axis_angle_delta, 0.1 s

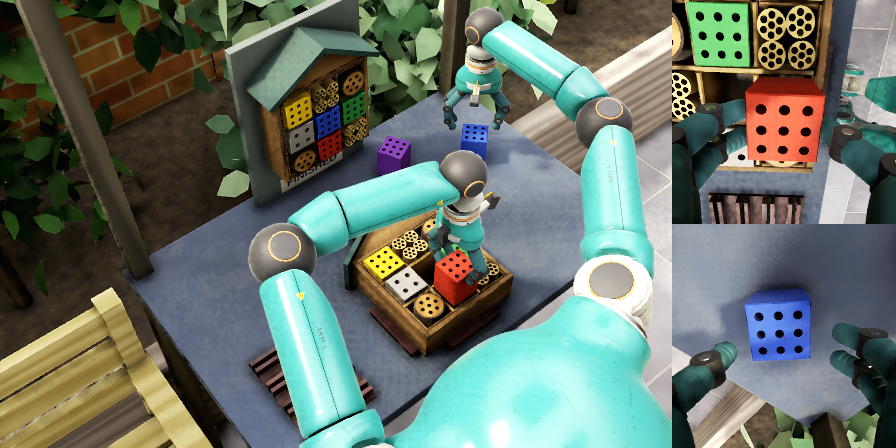R 610 -473 97, -1 0 -100, 74 67 0, 71, tips 0 -45 145, 12 43 147, -12 43 146. L 334 -164 141, 0 -5 -100, -100 2 0, 48, tips 0 33 145, 12 -33 147, -12 -33 146. Base. Camera -215 451 1222, 54 -36 -76, -61 -79 -5

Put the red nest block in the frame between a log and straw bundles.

right position: 0.0 0.0 0.0; gripper: 7.1; thumb: 0.0 0.0 0.0; index: 0.0 0.0 0.0; middle: 0.0 0.0 0.0
left position: 0.0 0.0 -1.4; gripper: 3.4; thumb: 0.0 -1.8 -0.5; index: 0.0 1.5 -0.3; middle: 0.0 1.5 -0.3
